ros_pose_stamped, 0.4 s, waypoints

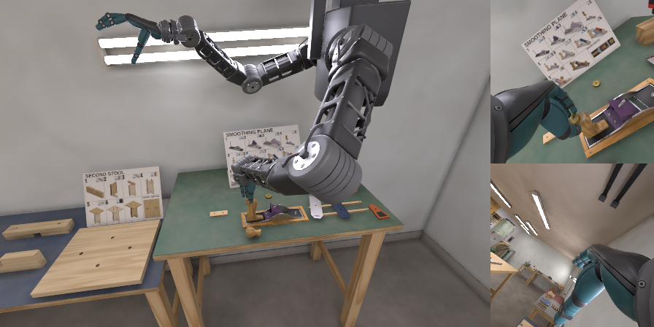R 720 127 699, 74 35 -57, 52 24 82, 96, tips 15 -12 123, 21 106 124, 4 106 125, -13 107 122. L 335 130 126, -3 1 -100, -20 98 1, 24, tips 15 -28 125, 21 -67 126, 4 -66 126, -12 -67 122. Base. Camera 254 862 680, 11 -87 -47, -99 -10 -5
right_pose: {position: {x: 0.7200, y: 0.1265, z: 0.6992}, orientation: {x: 0.477, y: 0.747, z: 0.391, w: 0.249}}
right_gripper: {position: 0.0960}
right_thumb: {thumb_x: 0.0150, thumb_y: -0.0121, thumb_z: 0.1231}
right_index: {index_x: 0.0211, index_y: 0.1057, index_z: 0.1242}
right_middle: {middle_x: 0.0040, middle_y: 0.1064, middle_z: 0.1253}
right_ring: {ring_x: -0.0125, ring_y: 0.1067, ring_z: 0.1216}
left_pose: {position: {x: 0.3349, y: 0.1296, z: 0.1258}, orientation: {x: 0.100, y: -0.995, z: -0.006, w: 0.015}}
left_gripper: {position: 0.0238}
left_thumb: {thumb_x: 0.0152, thumb_y: -0.0276, thumb_z: 0.1247}
left_index: {index_x: 0.0214, index_y: -0.0669, index_z: 0.1257}
left_middle: {middle_x: 0.0042, middle_y: -0.0658, middle_z: 0.1256}
left_ring: {ring_x: -0.0123, ring_y: -0.0674, ring_z: 0.1220}
base: {forward: 0.0000, left: 0.0000, turn_left: 0.000}

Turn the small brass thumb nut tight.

right_pose: {position: {x: 0.7200, y: 0.1265, z: 0.6991}, orientation: {x: 0.477, y: 0.747, z: 0.391, w: 0.250}}
right_thumb: {thumb_x: 0.0149, thumb_y: -0.0120, thumb_z: 0.1231}
right_index: {index_x: 0.0211, index_y: 0.1056, index_z: 0.1242}
right_middle: {middle_x: 0.0039, middle_y: 0.1063, middle_z: 0.1253}
right_ring: {ring_x: -0.0126, ring_y: 0.1067, ring_z: 0.1216}
left_pose: {position: {x: 0.3327, y: 0.1272, z: 0.1258}, orientation: {x: 0.402, y: -0.916, z: -0.006, w: 0.010}}
left_gripper: {position: 0.0237}
left_thumb: {thumb_x: 0.0152, thumb_y: -0.0283, thumb_z: 0.1247}
left_index: {index_x: 0.0212, index_y: -0.0660, index_z: 0.1257}
left_middle: {middle_x: 0.0042, middle_y: -0.0659, middle_z: 0.1256}
